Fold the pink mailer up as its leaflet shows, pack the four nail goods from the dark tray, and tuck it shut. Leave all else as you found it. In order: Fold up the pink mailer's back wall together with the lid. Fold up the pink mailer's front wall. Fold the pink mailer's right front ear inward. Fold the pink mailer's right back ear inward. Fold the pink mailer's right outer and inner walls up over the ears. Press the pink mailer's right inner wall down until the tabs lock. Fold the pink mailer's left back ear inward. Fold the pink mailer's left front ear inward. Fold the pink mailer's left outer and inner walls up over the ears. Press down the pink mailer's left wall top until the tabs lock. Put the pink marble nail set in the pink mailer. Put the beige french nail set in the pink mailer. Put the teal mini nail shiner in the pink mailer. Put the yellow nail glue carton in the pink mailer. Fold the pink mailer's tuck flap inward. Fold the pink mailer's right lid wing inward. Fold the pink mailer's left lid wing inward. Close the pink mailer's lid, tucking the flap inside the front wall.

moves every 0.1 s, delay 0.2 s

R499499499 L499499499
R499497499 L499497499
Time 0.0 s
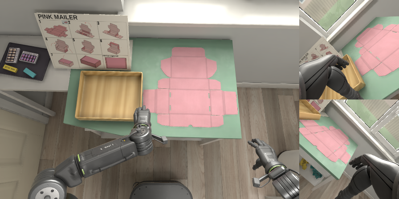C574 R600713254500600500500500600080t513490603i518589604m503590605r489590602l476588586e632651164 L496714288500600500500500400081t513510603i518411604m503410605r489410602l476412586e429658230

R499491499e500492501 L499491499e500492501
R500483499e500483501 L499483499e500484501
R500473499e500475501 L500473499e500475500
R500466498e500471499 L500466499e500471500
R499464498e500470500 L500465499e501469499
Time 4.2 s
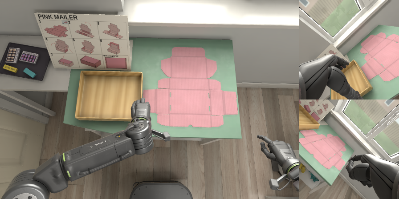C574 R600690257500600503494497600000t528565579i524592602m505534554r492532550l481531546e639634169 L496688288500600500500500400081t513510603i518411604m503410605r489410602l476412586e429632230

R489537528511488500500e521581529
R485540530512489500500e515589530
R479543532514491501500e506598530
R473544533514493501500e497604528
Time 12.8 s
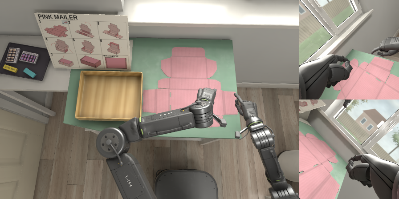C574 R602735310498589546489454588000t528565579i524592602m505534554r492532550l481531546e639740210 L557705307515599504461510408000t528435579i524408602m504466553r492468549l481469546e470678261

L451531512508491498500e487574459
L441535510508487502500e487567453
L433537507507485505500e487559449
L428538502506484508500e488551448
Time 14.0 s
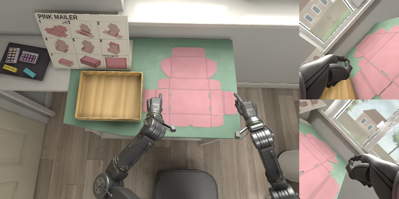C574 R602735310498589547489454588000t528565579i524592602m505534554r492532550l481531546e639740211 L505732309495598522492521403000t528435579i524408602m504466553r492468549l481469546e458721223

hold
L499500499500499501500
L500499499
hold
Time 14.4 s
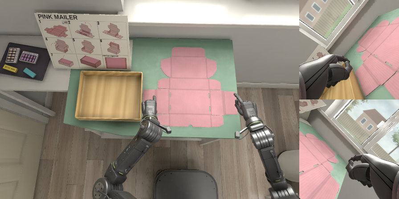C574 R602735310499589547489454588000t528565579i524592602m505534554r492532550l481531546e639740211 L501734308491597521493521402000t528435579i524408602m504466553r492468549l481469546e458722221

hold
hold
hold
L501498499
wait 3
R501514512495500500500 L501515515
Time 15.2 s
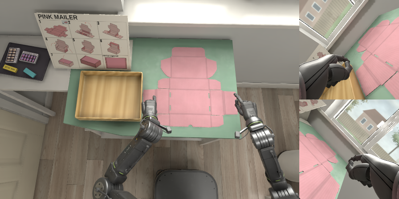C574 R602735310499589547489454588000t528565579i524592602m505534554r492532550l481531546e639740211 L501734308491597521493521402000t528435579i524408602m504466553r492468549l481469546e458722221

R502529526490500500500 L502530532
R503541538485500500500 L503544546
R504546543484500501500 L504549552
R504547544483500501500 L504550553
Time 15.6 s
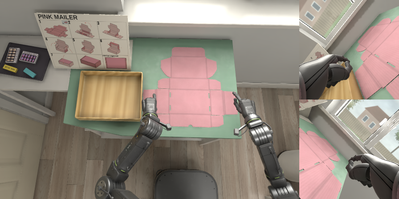C574 R603742316499592539489461591000t528565579i524592602m505534554r492532550l481531546e638739216 L502740315491597521494520402000t528435579i524408602m504466553r492468549l481469546e462724224

R504546541484501501500 L504549550
R503541530 L502544536
R502536516493500500500 L502538520
R501528506498500500500 L501530507
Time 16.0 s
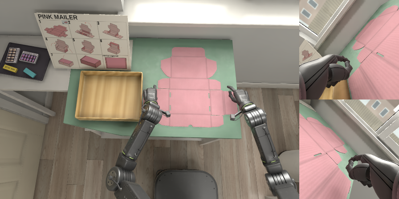C574 R604757329498597523490477597000t528565579i524592602m505534554r492532550l481531546e634735227 L503756331491597520494520402000t528435579i524408602m504466553r492468549l481469546e472726232

R500521500 L501522501
R500513499 L501514499
R500507499
hold
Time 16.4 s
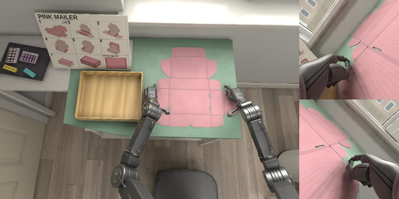C574 R604764330498598521490479597000t528565579i524593602m505534554r492532550l481531546e633735228 L503764333491597521493521402000t528435579i524408602m504466553r492468549l481469546e475728232

Li500501500
Ri500497501
hold
R500502499 Li500502501
R498501496i500496501 L502500496
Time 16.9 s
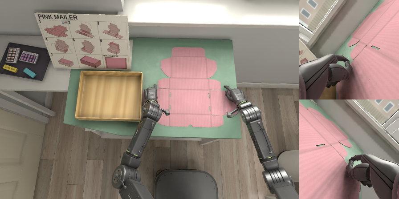C574 R604764330497598522490478597000t528565579i524594601m505534554r492532550l481531546e633735228 L503764333491597522493522403000t528435579i524406601m504466553r492468549l481469546e475728232

R496500492 L504499492
R493500489 L507499489i501503501
R492500487i500496502 L509499487
R496500481 L510499481i501505502
R502500475i501495502 L511500475i501504502
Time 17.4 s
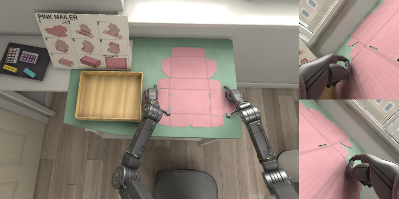C574 R603764329498598522490478597000t528565579i524595601m505534554r492532550l481531546e632737226 L504764331491597522494521403000t528435579i524406601m504466553r492468549l481469546e475729230

R509500467i501493503 L512500469
R513500461 L514500463i501505502
R515501456i499493503 L516500459i501504501
R517501453 L517500456e493506473
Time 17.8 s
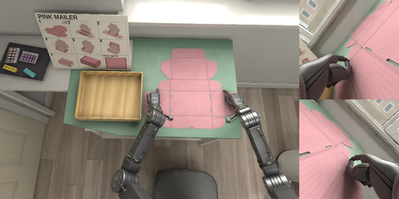C574 R603764321498598522490478597000t528565579i525594601m505534554r492532550l481531546e635739218 L507764324491597522494521403000t528435579i524406602m504466553r492468549l481469546e473732224

R517501451 L518501455i500504501
R518501450 L518501455i500504501
R517501451 L518501456
R517501453 L517501458
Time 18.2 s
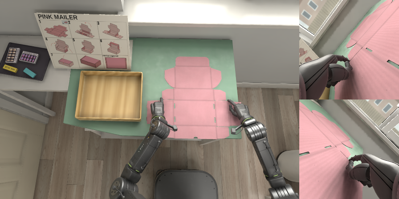C574 R608764307497598522490478597000t528565579i525594602m505534554r492532550l481531546e642740205 L512764311491597522494522403000t528435579i525407602m504466553r492468549l481469546e472734215

R515501457i499494502 L515500461
R513501463 L513500466
R509501474 L509500476i500504502
R505501485i499493502
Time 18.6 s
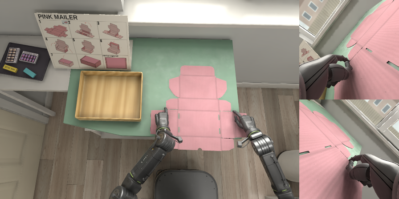C574 R613764293497598522490478597000t528565579i525593602m505534554r492532550l481531546e647739192 L517764298491597522494522403000t528435579i524408602m504466553r492468549l481469546e471735207

hold
hold
Ri499493502
hold
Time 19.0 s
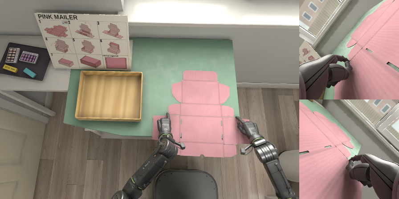C574 R614764289497598522490478597000t528565579i524593602m505534554r492532550l481531546e649738189 L519764294491597522494521403000t528435579i524407602m504466553r492468549l481469546e471736205

R502499499499499502500 L500499499
R507489507498497514500 L501489500
R513478518497494528500i499493502 L504478498500501500500i501504501
R523474532497491540500 L518472487501504498500
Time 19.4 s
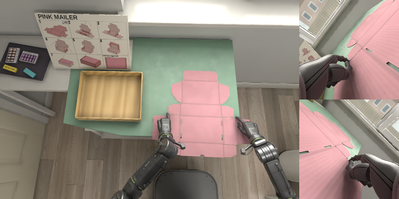C574 R614764289494598521489478597000t528565579i524591602m505534554r492532550l481531546e650737189 L519764294491597522494521402000t528435579i524408602m504466553r492468549l481469546e471736205

R531475544497491546500i500503499 L535473473503507495500i500498499
R531482554498492549500i501506498e525477546 L550479461504509493500e512508486
R525487560498494549500e495494556 L559484457505510492500i499497499e519511482
R510493565499494550500e465509568 L564491457506509493500e528515482
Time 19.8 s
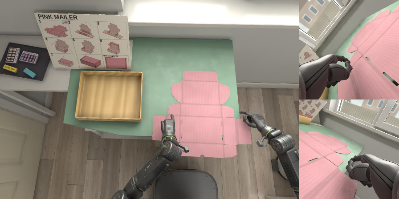C574 R620758300452587514488478597000t528565579i524589603m505534554r492532550l481531546e663729199 L527756288496597524489524403000t528435579i525409602m504466553r492468549l481469546e473737204

R495497564500493548500e449510576 L568497459506507495500e540518478
R488498547501495536500i500501500 L572503462507504497500e562522464
R488497527502497521500 L575507464508501499500e573519459
L577511466508500500500
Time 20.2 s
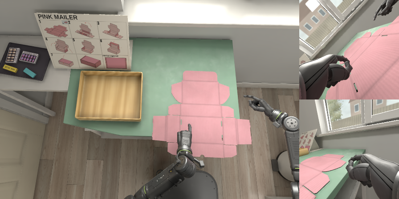C574 R621756318415553507493475597000t528565579i524592602m505534554r492532550l481531546e652731220 L548754276503595530483530406000t528435579i524408602m504466553r492468549l481469546e484742197

L575513469508499501500
L556510478506500501500
hold
R498500500500500500500
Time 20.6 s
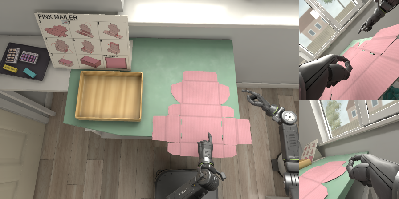C574 R619755321412546508494473596000t528565579i524593602m505534554r492532550l481531546e649731224 L570757266502593538483538409000t528435579i524408602m504466553r492468549l481469546e505746186

R498499500
L500500499
hold
hold
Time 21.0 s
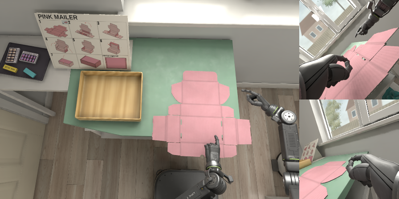C574 R619755321412546508494474596000t528565579i524593602m505534554r492532550l481531546e649731224 L574758265502592539483539409000t528435579i524408602m504466553r492468549l481469546e507746185

Lt504498500i500495498m500502505r500500501
Lt512492497i500489494m500497529r500502513l500501504
Lt517486492i499479486m500462551r498484543l498496525
Lt515483486i499478483m499412533r495439548l490466541
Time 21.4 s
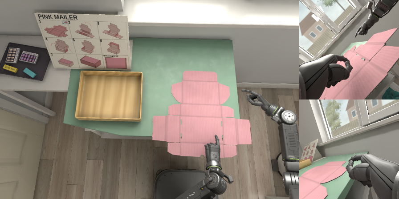C574 R619755321411546508494473596000t528565579i524593602m505534554r492532550l481531546e649731224 L574758265502592539483539409000t532432580i524403600m504469562r492470552l481469547e507746186

Lt508484483i499485487m499410503r494411519l487433524
Lt501490489i499492493r495425491l487433500
Lt498495495i500496496
Li500498498m500494494r499490491
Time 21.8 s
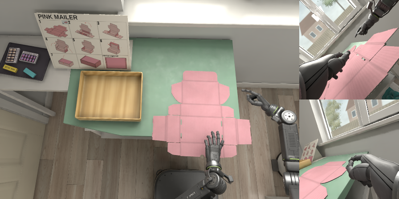C574 R619755321411546508494473596000t528565579i524593602m505534554r492532550l481531546e649731224 L574758265503592539483539409022t548414563i523381583m503378592r486389592l469411583e507746186

L499502499t501501501r500498497l499496496
L499512500503500500500t501500500i500501500r500498498
L499524501506500499500
L499533502509499499500t499499500i500501500
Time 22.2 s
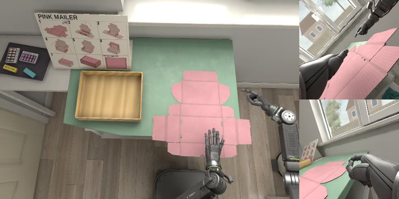C574 R619755321411546508494473596000t528565579i524593602m505534554r492532550l481531546e649731224 L574759265502592539483539410024t548413563i522381584m503372586r485381585l467397572e507746185

L499535502509500499500t497499500i500497496r500498498
L500532502509500499500t498499500r500498498e492500501
L500527502509500499500t501500500
L500520504513500498500t501500500
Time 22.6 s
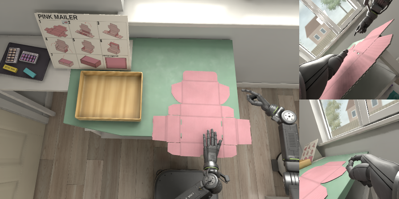C574 R619755321412546508494473596000t528565579i524593602m505534554r492532550l481531546e649731224 L574769266503588548484547413023t546412563i522383585m503372586r485378581l466397572e504745184

L499515505517500499500t501500500
L499511506521501499500t501500500
L500509507524501499500t499500500i500501500
L500507507524501499500i500498497
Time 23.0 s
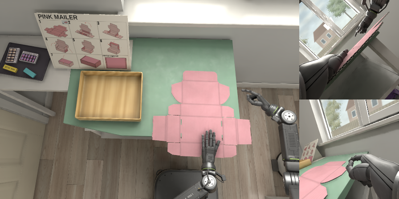C574 R619755321412546508494473596000t528565579i524593602m505534554r492532550l481531546e649731224 L574774268504579561485561422024t547413562i522382584m503372586r485378581l466397572e503745186

R496499499 L500506507523501499500t498499500
R482499501 L500504506520501499500t499500500
R465499502501499500500 L500503505515501499500
R449500501503495499500 L500502503509500499500
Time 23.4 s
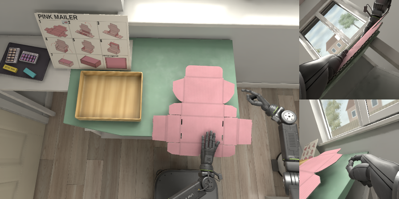C574 R618755321412546508494473596000t528565579i524593602m505534554r492532550l481531546e648731224 L574776271505562578485578439023t546412562i522382585m503372586r485378581l466397572e502746191

R442501498506489498500 L500501502505500499500
R442502494510481497500 L499500500t502501500
R449502492512476496500 L499500499500500500500t503501500
R465501494510480497500 L499498497493500500500
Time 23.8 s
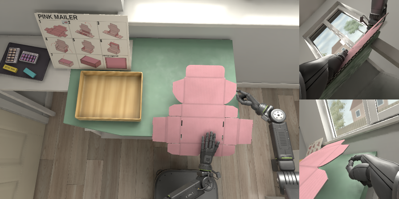C574 R602756321412547502485469594000t528565579i524593602m505534554r492532550l481531546e642733226 L574776272506555583486583446024t546413562i522382585m503372586r485378581l466397572e503746194

R480500496506487498500 L499496494486500500500t503501500
L501494491479500498500t501500500
L503493489475500496500t499499500
L504494489473499495500t497498500i500501500
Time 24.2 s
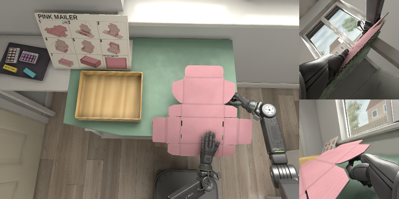C574 R593756320414550491468462587000t528565579i524593602m505534554r492532550l481531546e638731232 L574776271506564576486576437025t550414562i522382585m503372586r485378581l466397572e502746190

L504495489472498495500t497499500i501498498
L503499491475498495500i501498498
L502502492479499497500i501499498
L501504495486500498500i501499499m500501502r500501501
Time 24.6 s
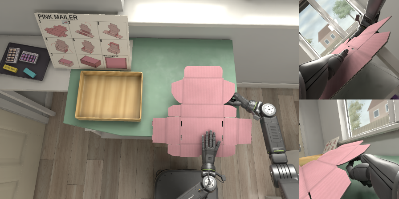C574 R593756320414550490468462587000t528565579i524593602m505534554r492532550l481531546e637731233 L575775267508583555491556418026t547413562i522379581m503369583r485377580l466397572e505745182

L500504497491500499500i502500499
R500499500
Lm501504506
Li502502501m501505506r500504504
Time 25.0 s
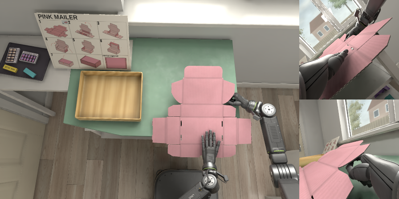C574 R593756320414550490468462587000t528565579i524592602m505534554r492532550l481531546e637731233 L576774266510588547492548412028t547413562i522377579m503367580r485375578l466396570e507745181

Li502502501r500504504l500502502
Li502502501m500505506r500504504
Li502502500m500506507r500505505
R499499499502498499500 Li502501499m500506507r500505504
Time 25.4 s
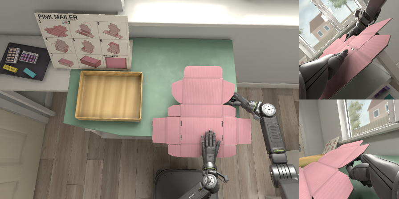C574 R593756320414550490468462587000t528565579i524592602m505534554r492532550l481531546e637731233 L576774266510588547492548413027t547413562i522378580m504368582r485376579l466397571e507745181

R495500494510486495500 Li502500498m500506507r500505504
R490499487519473491500e499481526 Li501501500m500507507r500504503
R488493480527468487500i500499500e510479523 L500506499i500500501m501507507r500504503l500501502
R489488474531469485500t500500501e523482510 Li499500501m501507507r500505504l501501502
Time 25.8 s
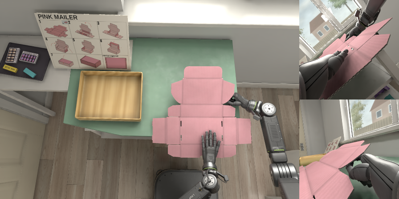C574 R592757318417554485458457580000t528566579i524592602m505534554r492532550l481531546e637729236 L576774266510588547492548413027t547413562i524379579m503369583r485377579l466397571e507745181

R489487468535474486500e529491494 Li498500502m502506505
R489489465537477487500t500498503e528499484 Li499501502m503506505r501504504
R488493464539481486500t501497503i500501500e526504477 Li499501502m503504503r502504505
R488497464538484485500t501497503 Lt499500500m504505503
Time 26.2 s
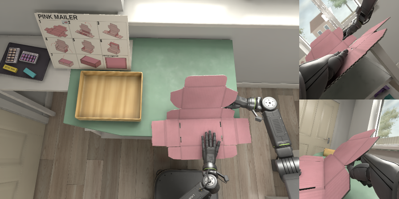C574 R590753311432571484431444545000t527567578i524591602m505534554r492532550l481531546e644725237 L576775265510588547492548412026t547413562i523379580m502371585r483379580l466396571e507745181

R490502463530490483500 Lm504503502r503504505
R491507463521496482500t502496504 Lt501500500m504501501l501502502
R494507465511503480500t502495505 Lm503503504r503504505
R496506468503507479500 Li500501501m502500500l500502501
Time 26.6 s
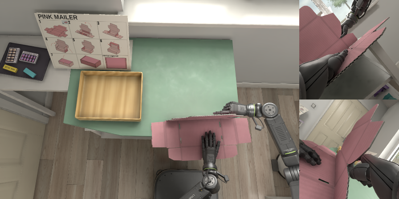C574 R588753301447585503416447516000t527566579i524592602m505534554r492532550l481531546e652726228 L576775265510588546492547412025t547413562i522379581m504372584r484379581l467396571e507745181

R497505473499509479500 Lt498500501m501501501
R499504479497508482500 Li500499499m501501502r503504506l500502502
R499502487498506488500t502499501 Li500500499m500504505l500503502
Rt502499501 Li500500499m500504506l500504504
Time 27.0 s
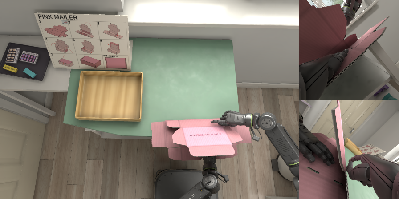C574 R588755293468594508408467522000t527564581i524592602m505534554r492532550l481531546e660724223 L576775265510588546492547412026t547413563i522379581m505371584r485378581l467396570e507745181

R499502495t503499501 Lt499500500i500501501m499503504
Lt499499500m499504505l500502503
Lt499499500r501504505
R499502498501500501500 Lt500499500m499504504l501503503
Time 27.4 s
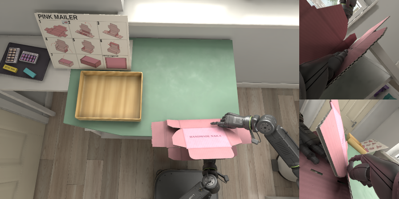C574 R588755291473596507407472525000t526566579i524592602m505534554r492532550l481531546e661723222 L576775265510588546492547412025t546413563i522379581m505371586r486378582l466397571e507745181

R501500501502500508500t504498502 Lr501503504l501503503
R503499506504500516500 Lt501500500m498504504r501505505
R505497514503499521500 Ll500502502
R506497522500499522500 Lr501504504
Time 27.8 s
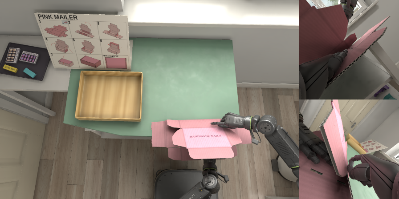C574 R588755292467594508409466525000t528566579i524592602m505534554r492532550l481531546e661724221 L576775265510588547492547412024t546412562i522379581m505372586r486378582l467397571e507745181

R506499528497501522500t501497502 Lt501501500m498504505r500504504
R506503531495502522500 Ll501502503
R506508532495503519500t500498501 Lt501500500m498504504
R507513531496503515500 Lt500500501l501503504
